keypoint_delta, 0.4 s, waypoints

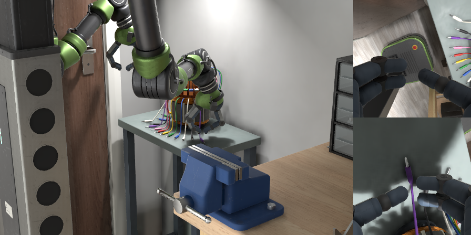R 74 648 1776, -22 97 -3, -95 -22 -21, 9, tips 0 -13 128, 12 13 130, -12 13 130. L -179 463 1876, -19 98 -4, 97 19 13, 13, tips 0 16 130, 12 -14 131, -12 -14 131. Base. Camera 672, 0 32 95, 100 1 0

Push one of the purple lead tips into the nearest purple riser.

R501521500491499494501499491t500499501i500499501m500499501 L500500500505501501496499499t500500500i500500500m500500500 B500500500
